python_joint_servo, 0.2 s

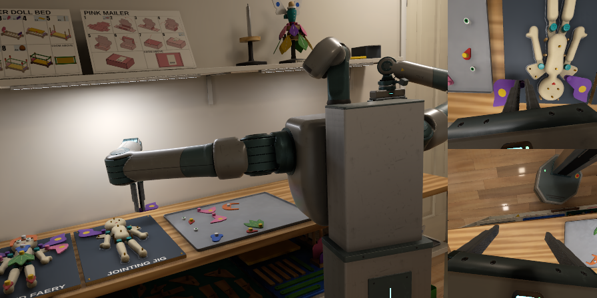R joints 127 72 -95 120 -64 109 -127, 419 -404 1112, 0 0 -100, 0 100 0, 128. L joints 79 69 -76 77 86 -93 32, 592 615 869, -1 -1 -100, -42 91 -1, 14. Torso joints 632. Base. Camera -920 519 1356, 97 -18 -18, -19 -98 -8
right.servo_j([2.225, 1.252, -1.667, 2.102, -1.112, 1.909, -2.221])
right.gripper.move(0.128)
left.servo_j([1.371, 1.200, -1.323, 1.338, 1.495, -1.615, 0.558])
left.gripper.move(0.014)
torso.move(0.632)
base.move(0.000, 0.000, 0.000)

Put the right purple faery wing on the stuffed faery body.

left.servo_j([1.337, 1.226, -1.313, 1.248, 1.487, -1.578, 0.618])
left.gripper.move(0.013)
